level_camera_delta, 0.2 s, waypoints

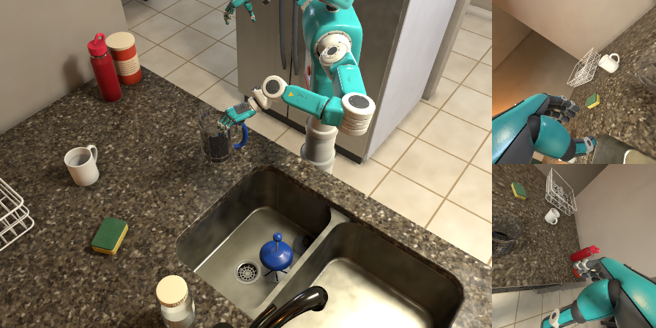R -26 718 1169, 0 100 0, -100 0 -9, 63, tips 10 -8 81, 14 69 82, 3 70 83, -8 70 80, -19 69 68. L -57 841 851, -32 94 -15, 90 35 27, 33, tips 10 -9 82, 14 -53 83, 3 -53 83, -9 -53 80, -18 -55 72. Camera 1993, -1 76 65, 100 1 0

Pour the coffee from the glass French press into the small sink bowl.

R500500500500500500500 L497505530501534496499t500500500i500500500m500499500r500500500l500501500
